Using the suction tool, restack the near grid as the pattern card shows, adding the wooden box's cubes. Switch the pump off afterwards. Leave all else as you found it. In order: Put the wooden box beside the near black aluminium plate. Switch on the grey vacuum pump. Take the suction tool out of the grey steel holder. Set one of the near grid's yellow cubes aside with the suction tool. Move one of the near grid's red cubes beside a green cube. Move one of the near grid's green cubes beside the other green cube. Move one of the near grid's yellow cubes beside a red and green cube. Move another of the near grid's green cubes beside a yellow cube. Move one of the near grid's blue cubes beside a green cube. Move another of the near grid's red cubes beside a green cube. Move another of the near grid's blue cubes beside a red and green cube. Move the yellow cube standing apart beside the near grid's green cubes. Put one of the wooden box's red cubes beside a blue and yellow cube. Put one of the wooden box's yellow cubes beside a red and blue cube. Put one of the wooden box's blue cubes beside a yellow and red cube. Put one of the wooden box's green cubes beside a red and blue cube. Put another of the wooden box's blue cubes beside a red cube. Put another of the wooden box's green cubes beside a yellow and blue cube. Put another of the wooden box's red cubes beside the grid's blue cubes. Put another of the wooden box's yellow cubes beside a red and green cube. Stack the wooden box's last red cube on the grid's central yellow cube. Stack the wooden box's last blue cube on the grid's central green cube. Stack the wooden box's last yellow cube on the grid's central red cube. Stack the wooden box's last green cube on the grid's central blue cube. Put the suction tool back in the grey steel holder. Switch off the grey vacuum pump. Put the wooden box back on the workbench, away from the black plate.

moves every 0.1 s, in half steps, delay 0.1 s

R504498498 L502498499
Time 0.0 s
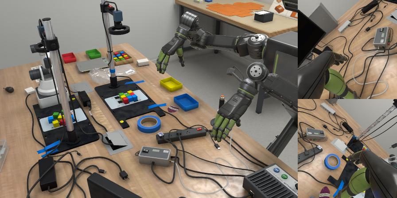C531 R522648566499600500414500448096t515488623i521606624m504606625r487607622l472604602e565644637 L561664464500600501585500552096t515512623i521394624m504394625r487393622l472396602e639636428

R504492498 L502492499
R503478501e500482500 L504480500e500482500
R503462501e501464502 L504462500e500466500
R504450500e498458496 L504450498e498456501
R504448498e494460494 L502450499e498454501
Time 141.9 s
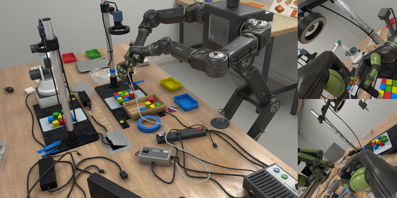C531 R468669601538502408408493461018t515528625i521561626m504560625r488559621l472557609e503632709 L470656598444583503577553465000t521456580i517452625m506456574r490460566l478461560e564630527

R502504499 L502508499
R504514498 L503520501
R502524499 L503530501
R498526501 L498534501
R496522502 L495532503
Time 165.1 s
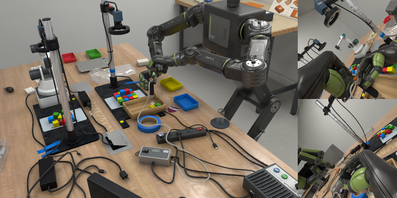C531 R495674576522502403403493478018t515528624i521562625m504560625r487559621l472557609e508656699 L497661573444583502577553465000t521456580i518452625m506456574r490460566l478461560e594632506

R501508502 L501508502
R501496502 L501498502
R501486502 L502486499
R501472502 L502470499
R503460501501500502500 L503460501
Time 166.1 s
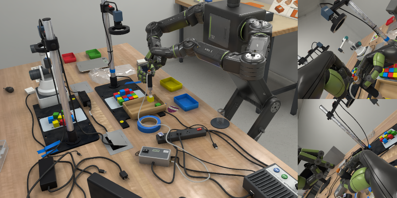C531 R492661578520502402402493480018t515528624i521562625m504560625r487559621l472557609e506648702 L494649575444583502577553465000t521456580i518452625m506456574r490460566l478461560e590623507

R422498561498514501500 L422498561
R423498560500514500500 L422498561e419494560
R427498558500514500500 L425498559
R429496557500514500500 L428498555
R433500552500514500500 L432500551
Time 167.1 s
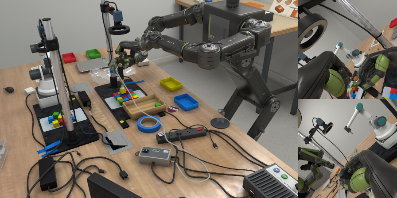C531 R457663604499502400400493501018t515528624i521562625m504560625r487559621l472557609e511644717 L459650601444583502577553465000t521456580i518452625m506456574r490460566l478461560e557624534

R504496500
hold
hold
hold
hold
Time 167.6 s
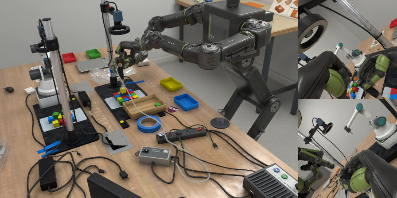C531 R457662605499502400400493501018t515528624i521562625m504560625r487559621l472557609e511644717 L459650601444583502577553465000t521456580i518452625m506456574r490460566l478461560e557624534

hold
hold
R505498497 L504500498
R507502496 L505504497
R507512496 L506518499
R504522500 L504530500
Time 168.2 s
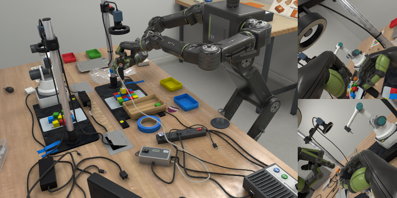C531 R458663604499502400400493501018t515528624i521562625m504560625r487559621l472557609e511644717 L460651600444583502577553465000t521456580i518452625m506456574r490460566l478461560e558625534

R505524504498500501500e502510495 L505534504e498520505
R507524508 L507532510
R506514506 L508524507
R504506503 L505514502
L504510498
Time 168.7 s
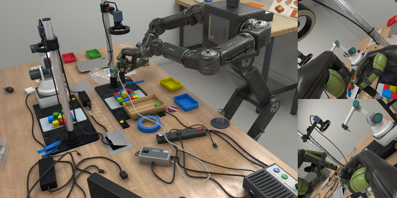C531 R458670605499501400400492501018t515528624i521562625m504560625r487559621l472557609e512647716 L460660602444583502577553465000t521456580i518452625m506456574r490460566l478461560e558631535

R504498498 L504510498
hold
Li499500500
R504490498 L502494499
R504482498 L502488499
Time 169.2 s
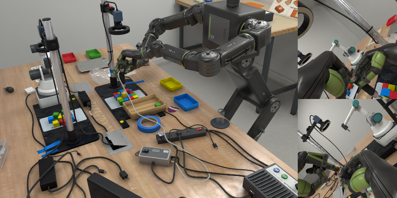C531 R458670605499501400400493501017t515528624i521562625m504560625r487559621l472557609e512647716 L460661602444583502577553465000t521456580i517452625m506456574r490460566l478461560e558632535

R503476501 L502480499
R503474501 L504474498
R504470498 L504464498
R507470496 L507456496
R528476485 L525458484
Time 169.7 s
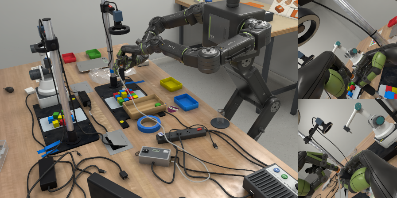C531 R459663605499501400400492501017t515528624i521562625m504560625r487559621l472557609e512644718 L461653602444583502577553465000t521456580i517452625m506456574r490460566l478461560e558627534

R553488471 L550470470e528478460
R573494458 L573482458
R583496452 L583492452
R587498450 L585498451
R587498450500498500500e486516462 L586500453
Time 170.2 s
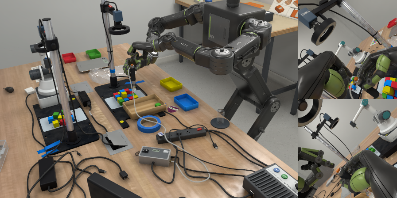C531 R477662594499501400400492501017t515528624i521562625m504560625r487559621l472557609e510647713 L479649591444583502577553465000t521456580i517452625m506456574r490460566l478461560e571625519

R586498453e486518458 L586500453e574494448
R584498454e490524453 L585500451
R579506457 L578506455
R569516460 L570518462
R549522473 L549524473
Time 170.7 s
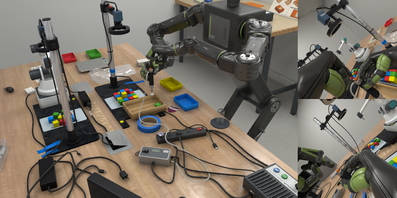C531 R499664582500501400400493500017t515528624i521562625m504560625r487559621l472557609e508654700 L501651578443582502577554465000t521456580i517452625m506456574r490460566l478461560e592626506

R529522486 L529522486
R513512495 L511514496
L503504501
hold
R501498502
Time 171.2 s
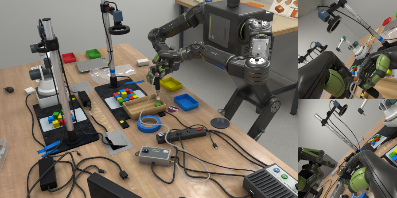C531 R503667580500501400400493500017t515528624i521562625m504560625r487559621l472557609e509657697 L504654576444583502577553465000t521456580i517452625m506456574r490460566l478461560e596628505

R501500502 L503500501
R501516502501500502500 L504514503
R501532502 L502530504
R501532502 L502532504
R501526502 L503526501
R501518502 L503518501
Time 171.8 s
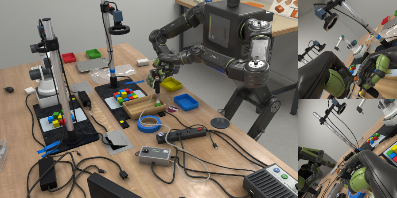C531 R502674580500502400400492500017t515528624i521562625m504560625r487559621l472557609e511661697 L505660576444583502577553465000t521456580i517452625m506456574r490460566l478461560e597633505

R501508502 L501508502
R503496501 L501496502
R503486501 L501486502
R500472500e488482500 L501472502
R498458501 L501458502
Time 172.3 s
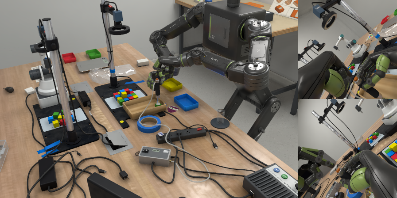C531 R502674580500502400400492500018t515528624i521562625m504560625r487559621l472557609e510660697 L504661576444583502577553465000t521456580i517452625m506456574r490460566l478461560e597632505

R499444503 L500444500e494452494
R495438507 L494438506e484448500
R470454525500502500500 L469454526e452470517
R443480545500506500500 L442480548
R426492556500506500500 L427492558
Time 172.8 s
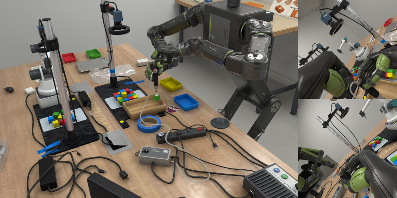C531 R498661583499502400400492501018t515528624i521562625m504560625r487559621l472557609e508652703 L500648580444583502577553465000t521456580i517452625m506456574r490460566l478461560e587624509

R422496561500506500500 L422496561
R424498562500508500500 L423498560500500500500
R427498558500508500500e512472543 L427500558e426498561
R428500555500508500500e510474535 L428500555
R432502551500506500500 L432500551
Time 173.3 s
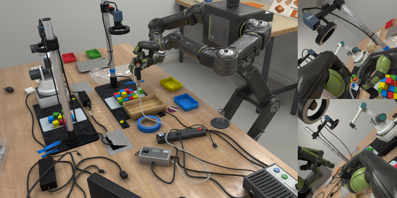C531 R478661598493502400401492507018t515528624i521562625m504560625r487559621l472557609e511645715 L480648595445583502578552465000t521456580i517452625m506456574r490460566l478461560e569624521

R450506538500504500500 L449504539
R470504525501504502500 L468506524
R490502510 L489504508
R498498501500502500500
L504496498
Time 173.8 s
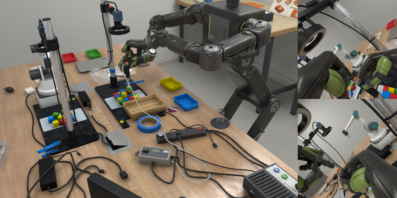C531 R465663608489502401401492511018t515528624i521562625m504560625r487559621l472557609e513643720 L467649604445583502578552465000t521456580i517452625m506456574r490460566l478461560e559625532

hold
hold
hold
hold
hold
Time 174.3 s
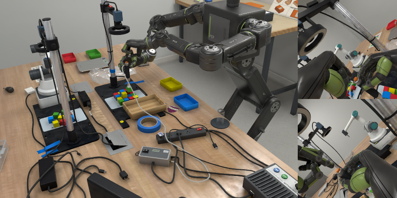C531 R465663608488502401401492512018t515528624i521562625m504560625r487559621l472557609e513643720 L467649604444583502577553465000t521456580i517452625m506456574r490460566l478461560e559625532

hold
hold
hold
hold
R502498499500498500500 L502502499
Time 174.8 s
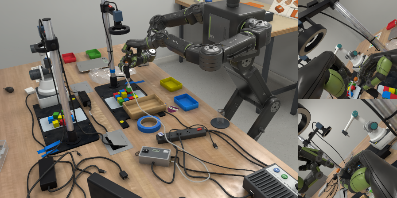C531 R465663608488502401401492512018t515528624i521562625m504560625r487559621l472557609e513643720 L467649604444583502577553465000t521456580i517452625m506456574r490460566l478461560e559625532

R502502499 L502506499499500503500
R504512498 L502518499
R504522498 L503530501
R499526503 L499534503
R497524504 L497532504
